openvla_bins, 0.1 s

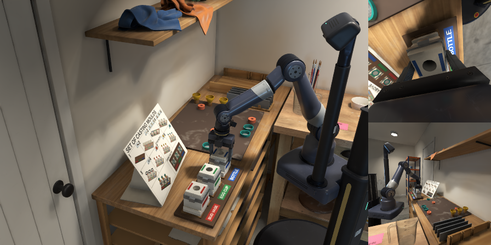R 167 156 1636, 1 86 51, 90 21 -38, 79. Base. Camera 1050, -1 -87 -50

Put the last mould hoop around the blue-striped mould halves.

128 128 128 128 127 128 226 128 128 128
